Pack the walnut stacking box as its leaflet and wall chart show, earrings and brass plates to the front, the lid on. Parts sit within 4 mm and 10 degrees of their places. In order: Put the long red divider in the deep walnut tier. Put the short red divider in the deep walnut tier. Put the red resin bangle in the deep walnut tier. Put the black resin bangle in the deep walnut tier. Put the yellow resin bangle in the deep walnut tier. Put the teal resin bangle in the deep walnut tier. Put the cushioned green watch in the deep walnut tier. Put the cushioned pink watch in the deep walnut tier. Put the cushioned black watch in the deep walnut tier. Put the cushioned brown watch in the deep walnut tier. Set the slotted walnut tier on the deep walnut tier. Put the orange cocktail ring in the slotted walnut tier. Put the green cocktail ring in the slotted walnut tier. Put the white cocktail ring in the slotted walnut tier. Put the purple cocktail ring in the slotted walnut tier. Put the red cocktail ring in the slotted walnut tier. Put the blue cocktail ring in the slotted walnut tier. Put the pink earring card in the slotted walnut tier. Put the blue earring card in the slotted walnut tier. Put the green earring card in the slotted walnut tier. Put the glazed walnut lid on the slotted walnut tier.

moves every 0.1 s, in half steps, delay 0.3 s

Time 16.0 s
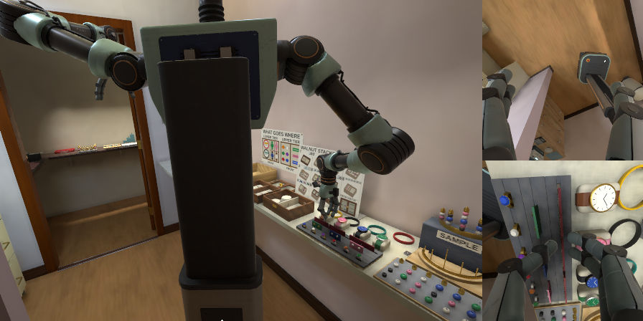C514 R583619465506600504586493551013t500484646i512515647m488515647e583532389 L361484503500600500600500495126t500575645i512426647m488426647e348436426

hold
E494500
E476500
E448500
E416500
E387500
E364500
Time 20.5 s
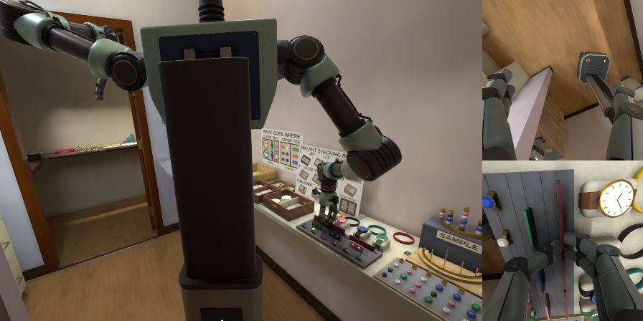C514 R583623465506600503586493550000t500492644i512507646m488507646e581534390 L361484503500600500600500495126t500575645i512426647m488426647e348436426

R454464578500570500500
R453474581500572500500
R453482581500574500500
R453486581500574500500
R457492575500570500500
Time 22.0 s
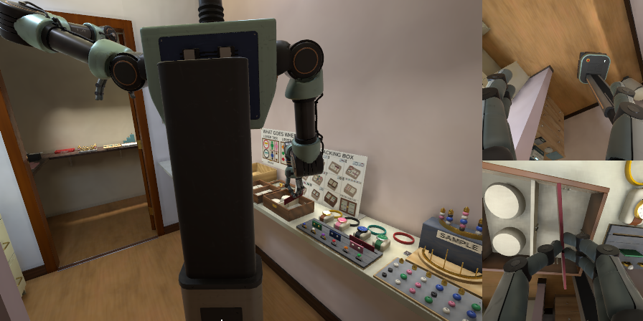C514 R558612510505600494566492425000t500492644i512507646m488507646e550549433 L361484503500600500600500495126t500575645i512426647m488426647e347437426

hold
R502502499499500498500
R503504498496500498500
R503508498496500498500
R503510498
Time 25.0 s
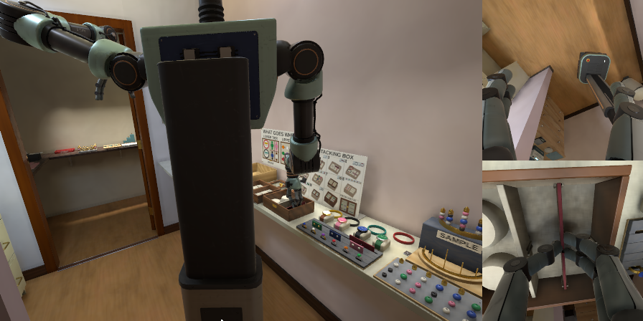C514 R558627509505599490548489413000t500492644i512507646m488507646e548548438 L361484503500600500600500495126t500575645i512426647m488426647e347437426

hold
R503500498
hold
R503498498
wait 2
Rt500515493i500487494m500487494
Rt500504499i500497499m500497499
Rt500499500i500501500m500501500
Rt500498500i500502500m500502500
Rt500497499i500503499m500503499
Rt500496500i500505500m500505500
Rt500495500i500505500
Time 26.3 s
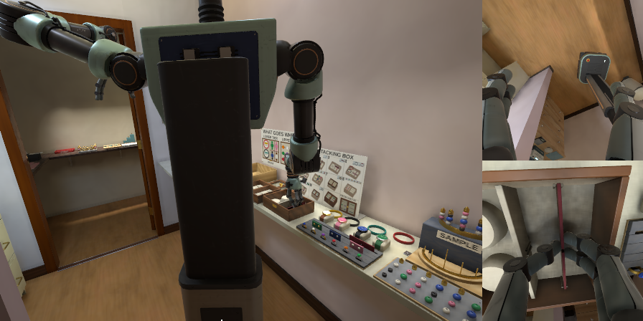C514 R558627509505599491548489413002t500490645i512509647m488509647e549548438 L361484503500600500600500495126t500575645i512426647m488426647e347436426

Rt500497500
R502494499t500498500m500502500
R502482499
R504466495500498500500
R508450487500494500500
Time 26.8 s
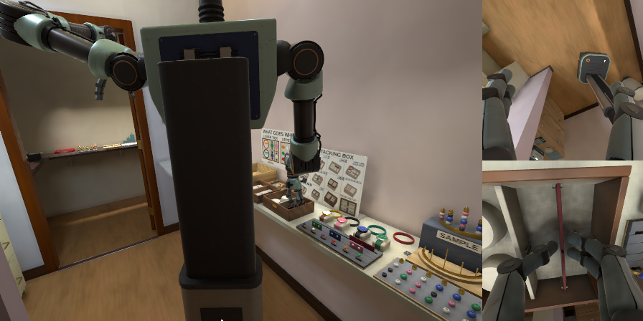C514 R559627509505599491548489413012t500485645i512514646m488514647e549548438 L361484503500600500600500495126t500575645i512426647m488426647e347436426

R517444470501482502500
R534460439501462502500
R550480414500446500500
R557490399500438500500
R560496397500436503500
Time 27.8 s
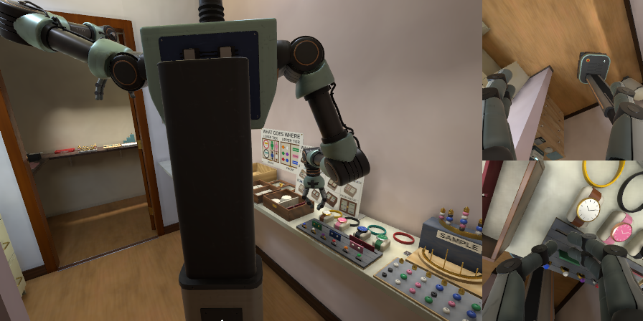C514 R579615474509600498596491474013t500484645i512514646m488514646e574541400 L361484503500600500600500495126t500575645i512426647m488426647e348436426

R555508403501440502500
R553510407501442502500
R545510423500450503500
R539510435498458501500
R530510450500468500500
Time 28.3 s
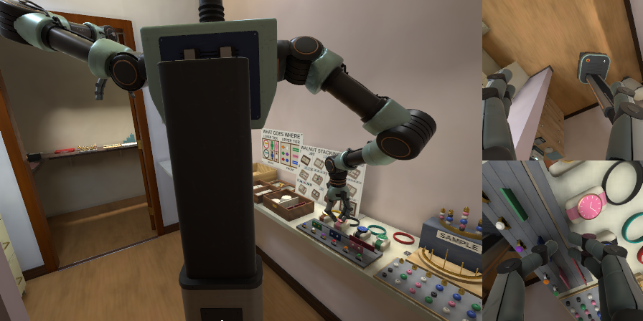C514 R593617451508600502596492525013t500484645i512514646m488514646e598515384 L361484503500600500600500495126t500575645i512426647m488426647e348436426

R519512463500478500500
R512512476500486500500
R508506487
hold
hold
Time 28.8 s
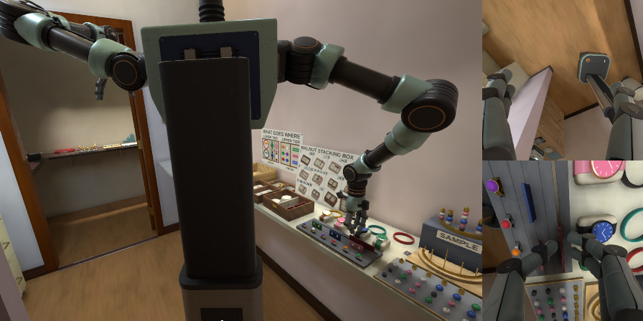C514 R600620438506600504586492551013t500484645i512514646m488514646e604504383 L361484503500600500600500495126t500575645i512426647m488426647e348436426

hold
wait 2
R498500501
hold
hold
R499512498498500501500
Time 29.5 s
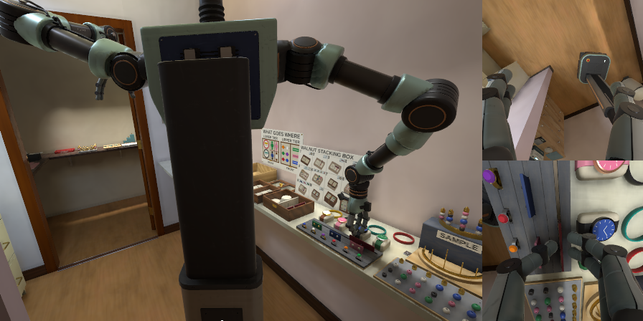C514 R600620438506600504586492551013t500484645i512514646m488514646e604504382 L361484503500600500600500495126t500575645i512426647m488426647e348436426

R499524498
R499528496
R500524497
R499518498
R499514498
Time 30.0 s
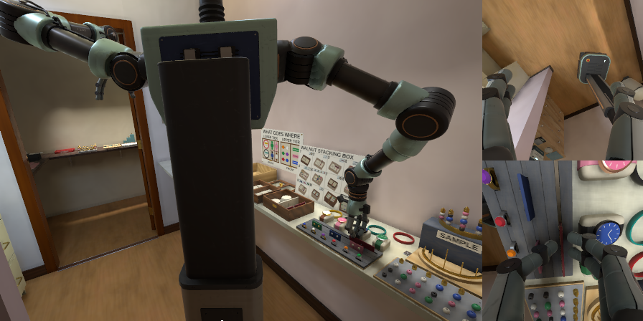C514 R600625438506600503586493551013t500484645i512514646m488514646e599510380 L361484503500600500600500495126t500575645i512426647m488426647e348436426

hold
hold
hold
hold
hold
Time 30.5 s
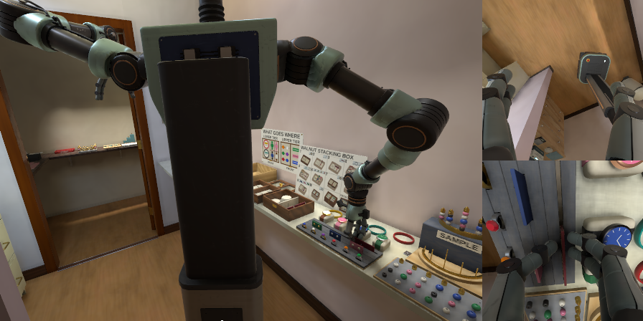C514 R600628438506600503586493551013t500484645i512514646m488514646e596514380 L361484503500600500600500495126t500575645i512426647m488426647e348436426

R502500496
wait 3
R500498500t500504500i500495500m500495500
hold
Rt500504500m500495500
Rt500504500i500495500m500495500
Rt500504500i500495500m500495500
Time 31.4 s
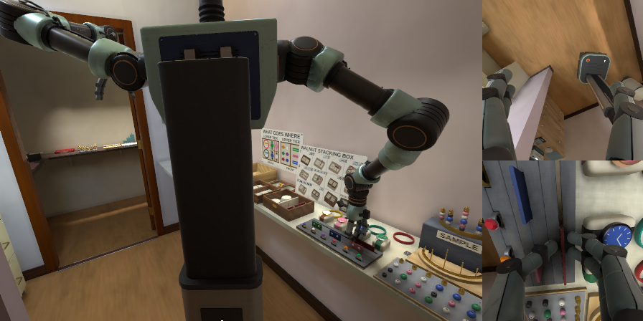C514 R600628438506600503586493551009t500486645i512512647m488512647e596514380 L361484503500600500600500495126t500575645i512426647m488426647e348436426

Rt500504500i500495500m500495500
Rt500504498i500497498m500496498
Rt500514493i500490495m500489495
Rt500523486i500483490m500483490
Rt500524485i500482490m500481489
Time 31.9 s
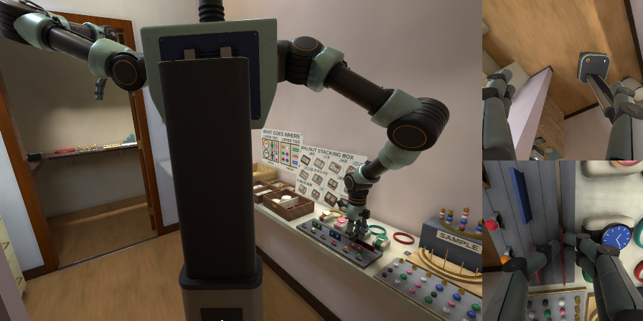C514 R600628438506600503586493551001t500490646i512507647m488507647e596513380 L361484503500600500600500495126t500575645i512426647m488426647e348436426

R500492497t500524486i500481490m500481490
R499480498t500523487
R495466506
R487456520500498503500
R475452539500496503500
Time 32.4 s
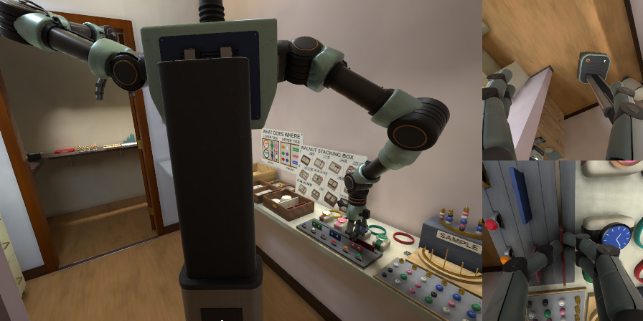C514 R600627438506600503586493551000t500492644i512507646m488507646e598511380 L361484503500600500600500495126t500575645i512426647m488426647e348436426

R461456562500494500500
R451464577500494500500
R447470583500494500500
R447476585502492499500
R445482587502492499500
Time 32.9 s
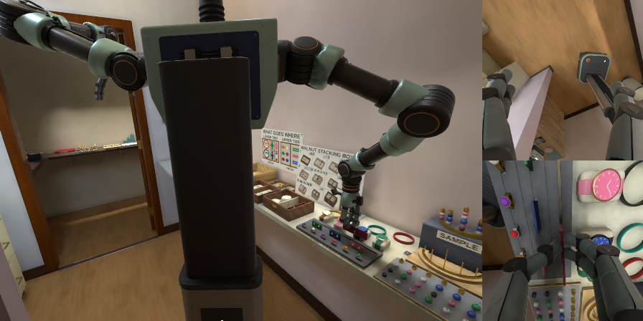C514 R592615451505600503584494555000t500492644i512507646m488507646e601511385 L362484503500600500600500495126t500575645i512426647m488426647e348436426

R445486587500492500500
R443488591500492500500
R444490588500492500500
R444494588500494500500
R444496588502494499500
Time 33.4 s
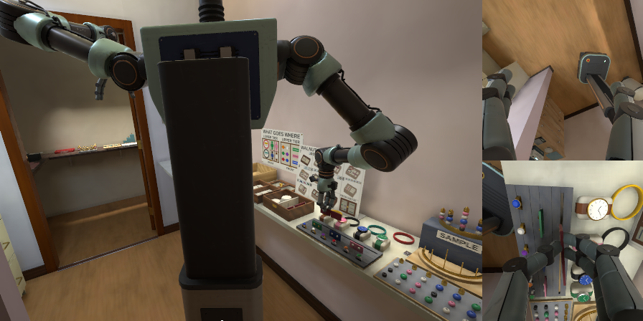C514 R578610472505600504580494560000t500492644i512507646m488507646e580536395 L361484503500600500600500495126t500575645i512426647m488426647e348436426

R445496587502492499500
R449498579502492499500
R456500571502494499500
R461502562500494500500
R467504553
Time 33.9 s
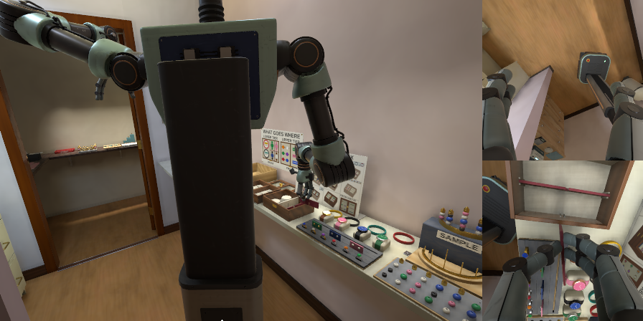C514 R562609499505600505575493566000t500492644i512507646m488507646e556549416 L361484503500600500600500495126t500575645i512426647m488426647e348436426

R475508539502496499500
R484510525
R492508513
hold
hold
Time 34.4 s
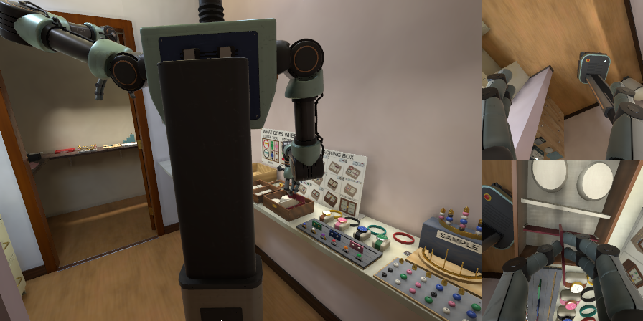C514 R554611511506600505572493569000t500492644i512507646m488507646e546550429 L361484504500600500600500495126t500575645i512426647m488426647e347436426

hold
hold
hold
hold
R502504499
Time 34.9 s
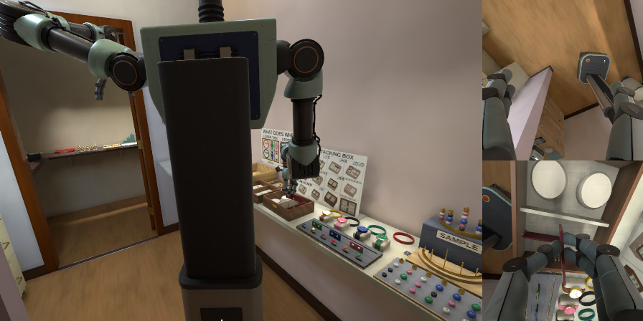C514 R553612513506600505572492569000t500492644i512507646m488507646e545550430 L361484503500600500600500495126t500575645i512426647m488426647e347436426

R503508500501500502500
R504510499503500500500
R503510498
R500510497
R502510499
R502510499
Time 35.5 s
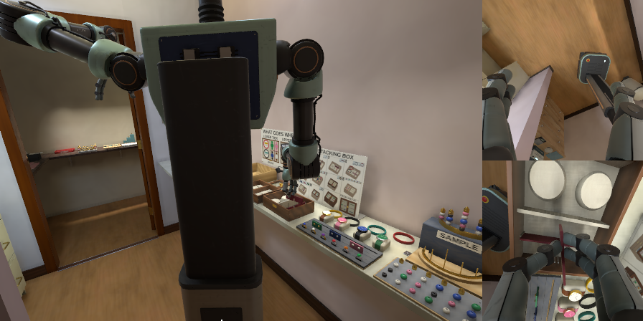C514 R553614513506600506572492568000t500492644i512507646m488507646e546550430 L361484503500600500600500495126t500575645i512426647m488426647e347436426

R502510499
R502510499
R502510499
R504508499500512500500
R506504501500526500500
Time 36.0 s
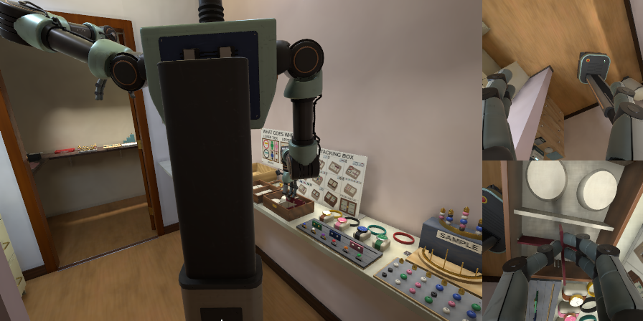C514 R553617513506600506572492568000t500492644i512507646m488507646e545550430 L361484503500600500600500495126t500575645i512426647m488426647e347436426

R507504502500534500500
R507506502500532500500
R506508501500520500500
R503508498
R502508496
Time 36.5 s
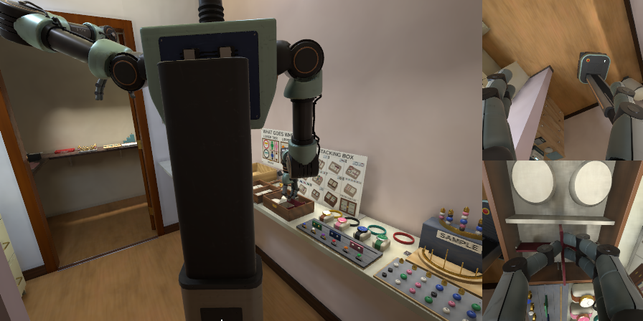C514 R554619514507600504585492552000t500492644i512507646m488507646e545549432 L361484503500600500600500495126t500575645i512426647m488426647e347436426

R500510497
R502510499
R502510499
R502510499
R502510499
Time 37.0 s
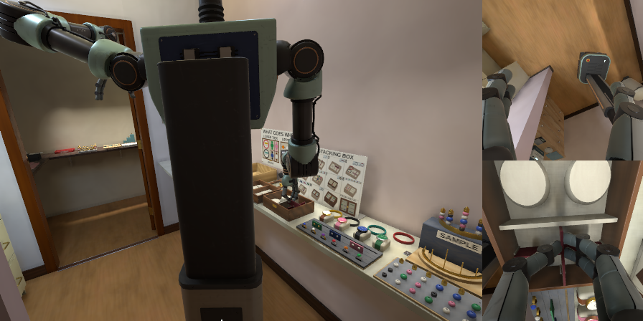C514 R554622514507600504587492549000t500492644i512507646m488507646e545549433 L361484503500600500600500495126t500575645i512426647m488426647e347437426

R500510497
R500510497
R500510497m500480489
R502510499501502502500
R502510499
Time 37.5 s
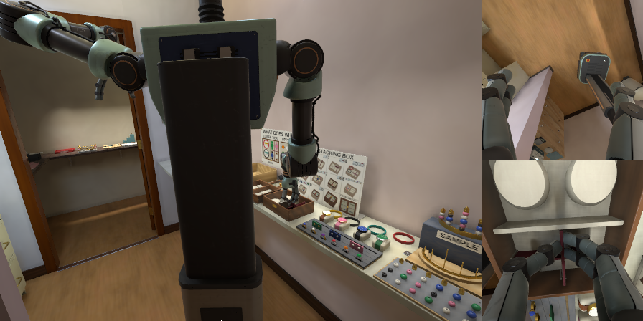C514 R554626514507600504587492549000t500492644i512507646m488507646e545549434 L361484503500600500600500495126t500575645i512426647m488426647e347436426

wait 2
Rt500520489i500483492m500482491
Rt500510496i500492497m500492497
Rt500499500i500501500m500501500
Rt500498500i500502500m500502500
Rt500497500i500503500m500503500
Rt500497500i500503500m500503500
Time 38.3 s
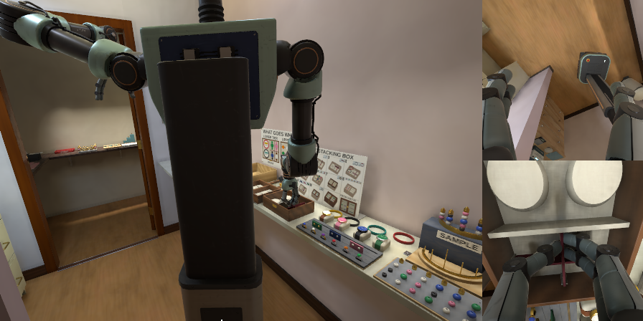C514 R554627514507600505587492548000t500491645i512507646m488507646e545549434 L361484503500600500600500495126t500575645i512426647m488426647e347436426

Rt500497500
Ri500503500m500504500
Ri500503500
Rt500499500
Rt500499501i500502500
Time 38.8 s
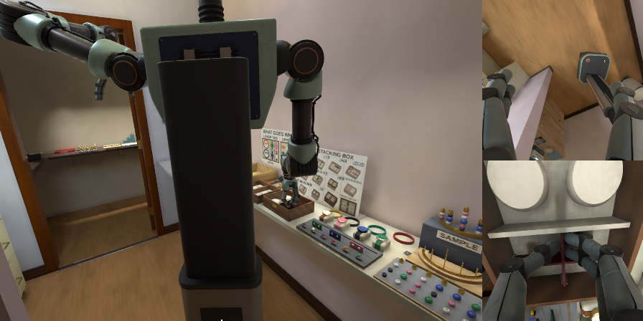C514 R554627514507600505587492548007t500487645i512511646m488511647e545549434 L361484503500600500600500495126t500575645i512426647m488426647e347436426

R503488498t500499501m500501500
R503474498
R513462488500502500500t500499500
R531454474500506500500
R554454459500512500500
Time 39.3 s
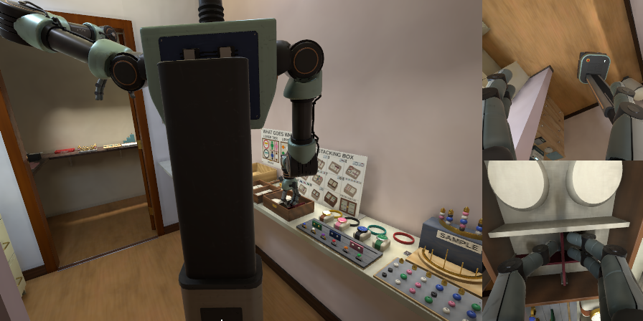C514 R554626514507600505587492548012t500485646i512514646m488514646e545549433 L361484503500600500600500495126t500575645i512426647m488426647e347436426

R573462444498518501500
R588470434498522504500
R593476430498522504500
R590482430500520503500
R590484430500522503500
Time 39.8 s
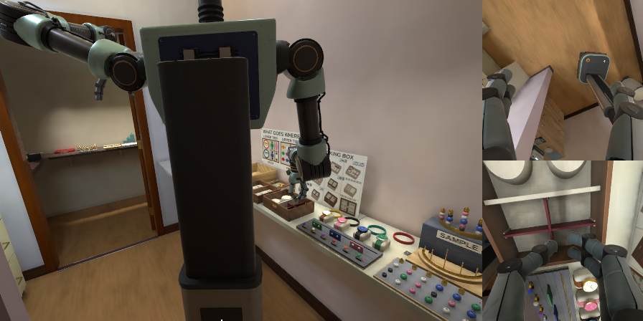C514 R569614502506600503593493537013t500484645i512514646m488514647e561548421 L361484503500600500600500495126t500575645i512426647m488426647e347436426

R590486430500522503500
R588488431500520503500
R590492430500522503500
R590492430500522503500
R593494427500522503500
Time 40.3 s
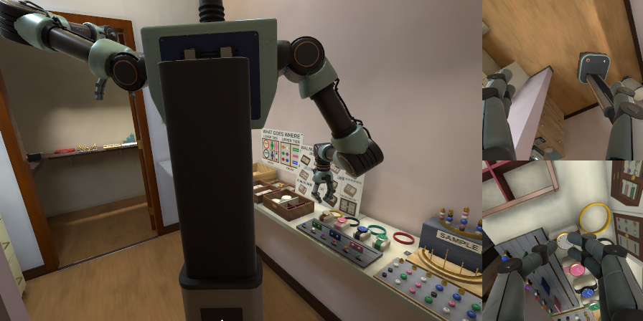C514 R591611485505600502598495520013t500484645i512514646m488514647e589533405 L361484503500600500600500495126t500575645i512426647m488426647e347436426

R590496430500522503500
R588496431500522503500
R590498430500522503500
R590500427500522503500
R587502429500520503500
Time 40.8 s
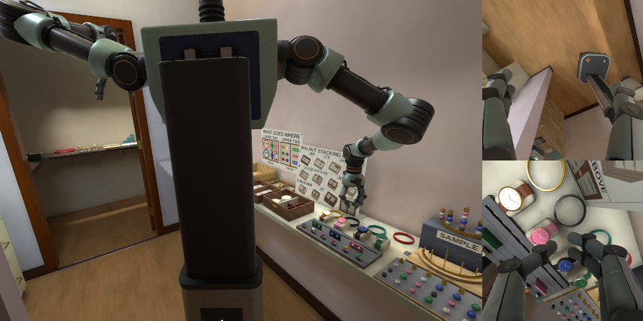C514 R615609467503600501600497499013t500484645i512514646m488514647e609506399 L362484503500600500600500495126t500575645i512426647m488426647e348436426

R585504433500520503500
R575508440501518502500
R553524457500512500500
R523542480
R502548493500502500500
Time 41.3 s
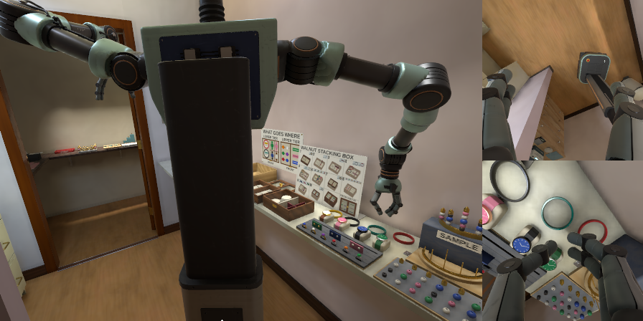C514 R641611447500600500598500478013t500484645i512514646m488514647e615493401 L361484503500600500600500495126t500575645i512426647m488426647e348436426

R496538498
R497520500
hold
R499500498
hold
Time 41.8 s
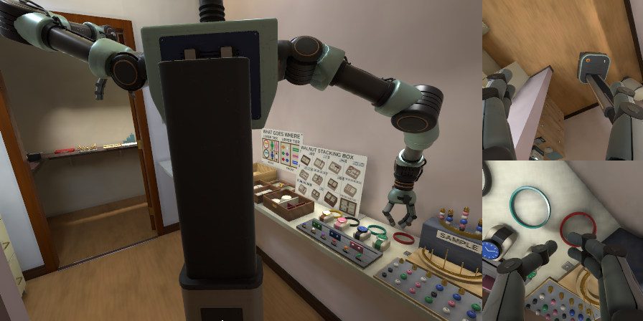C514 R644620445499600500597501476013t500484645i512514646m488514647e608509398 L362484503500600500600500495126t500575645i512426647m488426647e348436426

hold
R500498497
R500504497t500499500i500502500m500502500
R500520497
R498536497t500499500
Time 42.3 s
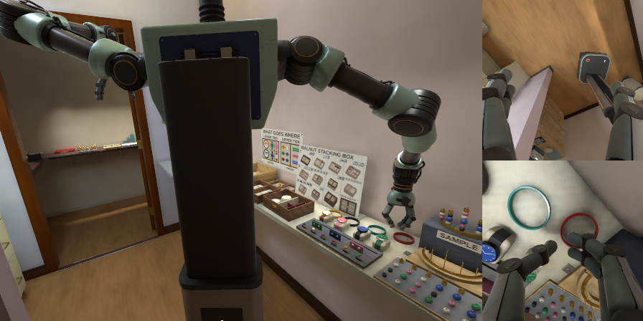C514 R643621445500600500597500476013t500484645i512514646m488514647e607509398 L362484503500600500600500495126t500575645i512426647m488426647e348436426

R498542497
R499540498
R500530500
R499520498
R500510497499500498500
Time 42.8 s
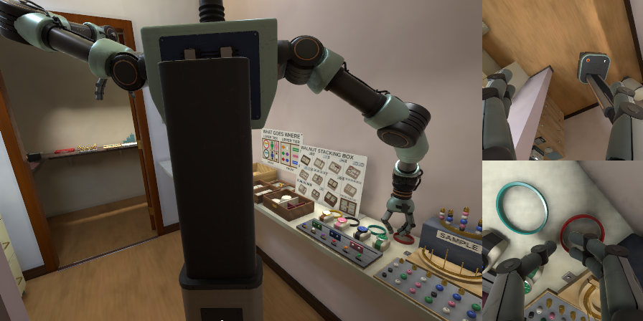C514 R643629444500600500597500476016t500483646i512516647m488516647e602519401 L361484503500600500600500495126t500575645i512426647m488426647e348436426

hold
hold
hold
Rt500505500i500495500m500495500
hold
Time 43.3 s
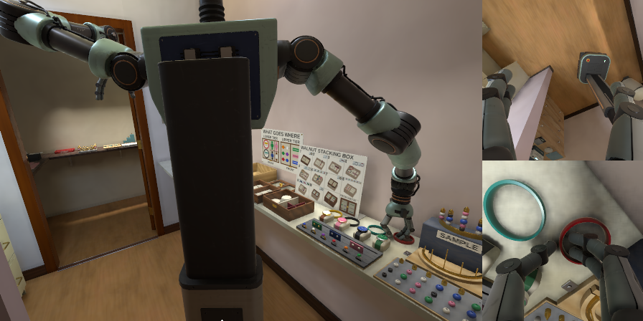C514 R643633445500600500597500476016t500483646i512516647m488516647e600522404 L361484503500600500600500495126t500575645i512426647m488426647e348436426

Rt500505500i500495500m500495500
Rt500505500i500495500m500495500
Rt500505500i500495500m500495500
Rt500501500i500499500m500499500
R499498498t500506497i500496498m500496498
Rt500510494i500493496m500492496
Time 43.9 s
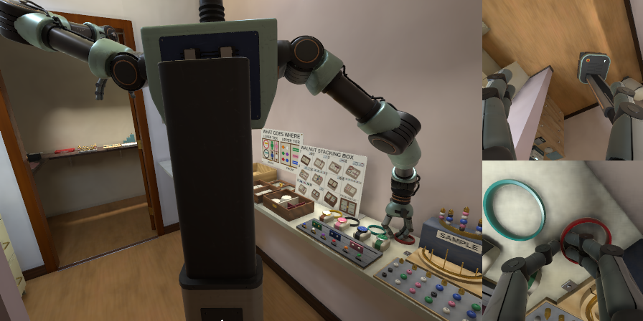C514 R643632445500600500597500476004t500489646i512510647m488510647e600522403 L361484503500600500600500495126t500575645i512426647m488426647e348436426

R499496498t500513493i500490495m500490495
R496484501t500512494i500491496
R486472505
R469464516501496502500t500512495
R449464529501492502500
R430464543501488504500
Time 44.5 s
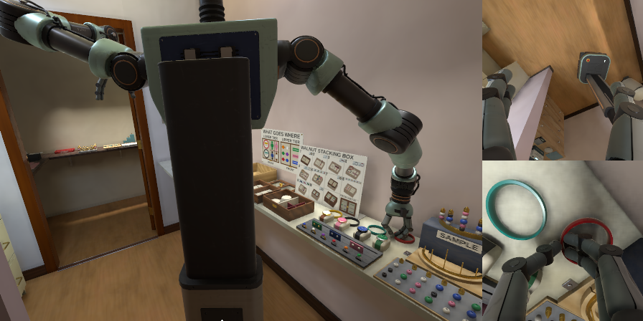C514 R642629445500600500597500476002t500490645i512509646m488509646e602519401 L362484503500600500600500495126t500575645i512426647m488426647e348436426

R419466552501486504500
R415468557499484506500
R416472561499482506500
R414476565502482506500
R415478564502482506500
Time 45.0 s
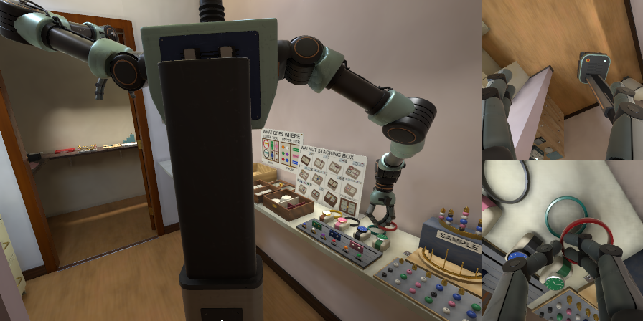C514 R626621456498600500599502486002t500490645i512509646m488509646e604514398 L361484503500600500600500495126t500575645i512426647m488426647e348436426

R414480565500480507500
R415482564499480506500
R415484567499480506500
R416486568499480506500
R416486571499480506500
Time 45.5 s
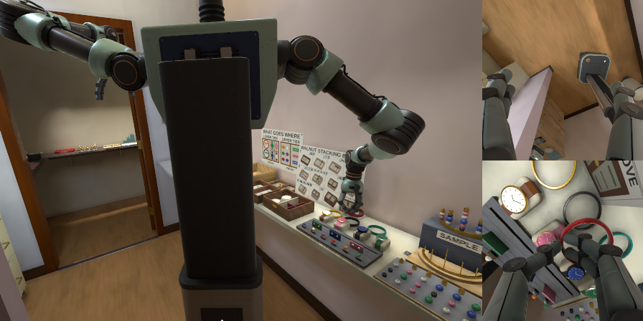C514 R600615475492600499600508505002t500490645i512509646m488509646e596526403 L361484503500600500600500495126t500575645i512426647m488426647e348436426

R417488570499480506500
R417488570499480506500
R420490570499482506500
R421492572498482504500
R421492578500480503500
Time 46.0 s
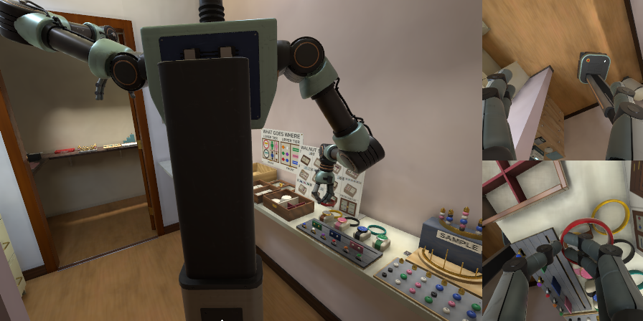C514 R580612492488599497597512522002t500490645i512509646m488509646e577542418 L361484503500600500600500495126t500575645i512426647m488426647e348436426

R424494578500480503500
R430496576498482504500
R437498573498484504500
R452502566500486503500
R465504559500488503500
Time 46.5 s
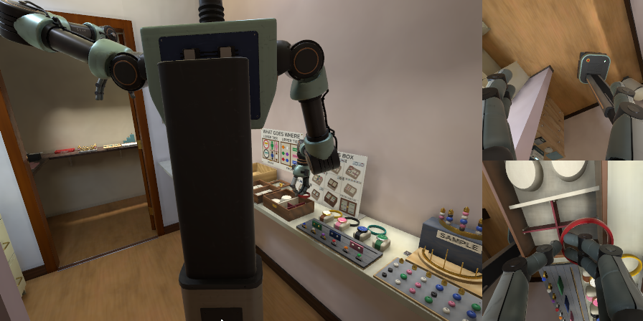C514 R559611513485599493591516538002t500490645i512509646m488509646e557545441 L361484503500600500600500495126t500575645i512426647m488426647e347436426

R478506547500492503500
R489506536501496502500
R498504524
R502502509
R501500502
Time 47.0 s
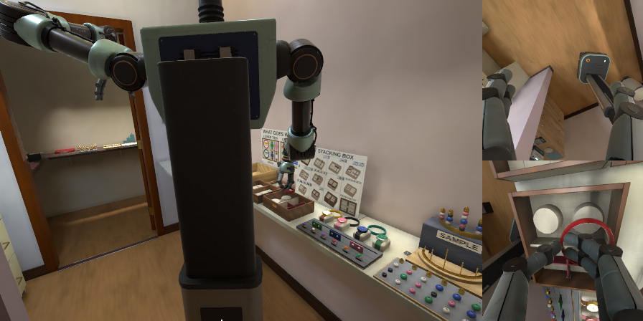C514 R548612529483598489586520548002t500490645i512509646m488509646e549539459 L361484504500600500600500495126t500575645i512426647m488426647e347437426

hold
hold
R503512498498500507500
R505528496496500511500
R506536498496500511500
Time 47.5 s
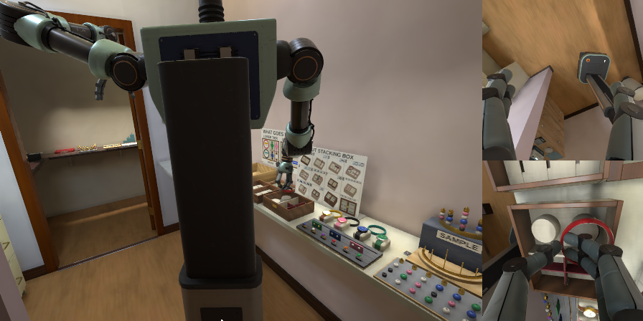C514 R547613532483598490586519548002t500490645i512509646m488509646e549537460 L361484503500600500600500495126t500575645i512426647m488426647e347437425

R503536498
R503528498
R500518497
R500508497
hold
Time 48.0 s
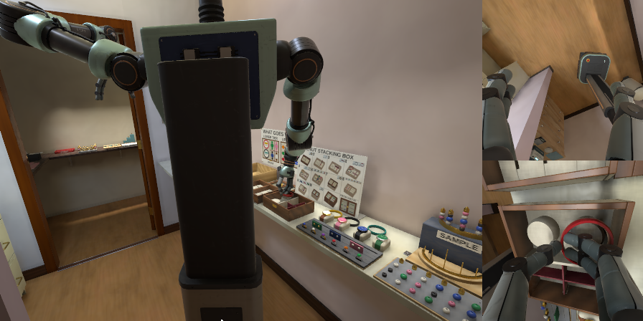C514 R548621532477596487584527547002t500490645i512509646m488509646e550532467 L361484504500600500600500495126t500575645i512426647m488426647e347437426

hold
hold
Rt500506497i500495498m500495498
Rt500499500i500499500m500499500
Rt500498500i500502500m500501500
Rt500498500i500503500m500503500
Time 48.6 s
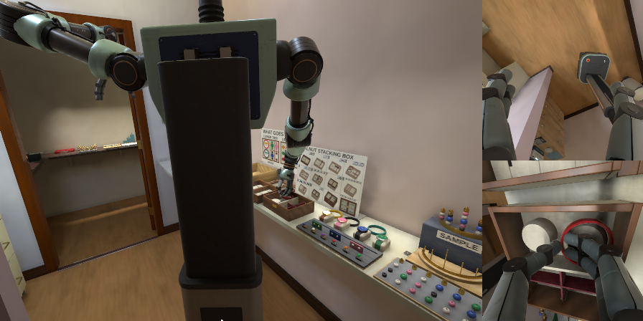C514 R548623532477597487584526547002t500490645i512509646m488510646e550531468 L361484504500600500600500495126t500575645i512426647m488426647e347437426

Rt500497500i500504500m500504500
Rt500495500i500505500m500505500
Rt500496500
hold
hold
hold
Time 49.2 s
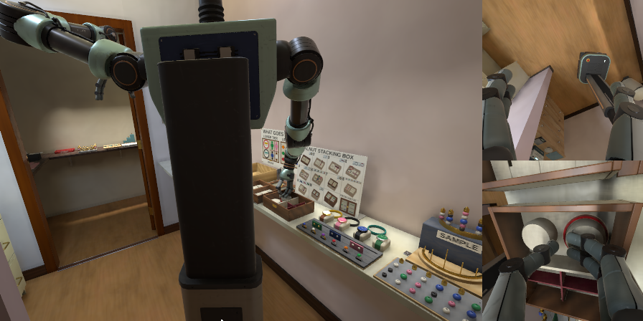C514 R548623532477597487584526547013t500485645i512514646m488514646e550531468 L361484503500600500600500495126t500575645i512426647m488426647e347437425

R502490496
R502478496
R510470490500498500500
R523466478502492499500
R541470459503484498500
